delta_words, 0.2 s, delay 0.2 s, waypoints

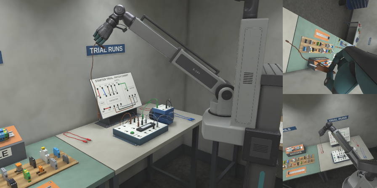R -255 61 1323, -66 70 28, -7 31 -95, 0, tips 17 40 103, 20 52 103, 7 33 76, -8 29 69, -18 31 61. Base. Camera 667, 0 26 97, 100 1 0

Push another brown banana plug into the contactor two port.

R right 1 away 1 cw 1t501503499i500496497m500500500r500500498l501501501 B500500500
